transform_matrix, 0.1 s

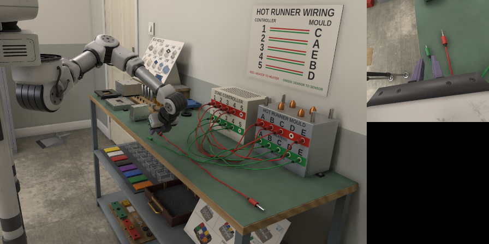R 655 97 55, -2 71 -70, 100 3 0, 19. Base. Camera 147 -995 505, 48 82 -32, 87 -49 3
matrix: -0.019 1.000 -0.018 0.655 0.701 0.026 0.713 0.097 0.713 0.001 -0.701 0.055; gripper: 0.019
base: 0.000 0.000 0.000

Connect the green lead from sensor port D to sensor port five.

matrix: -0.025 0.999 -0.024 0.655 0.701 0.035 0.712 0.113 0.713 0.001 -0.701 0.044
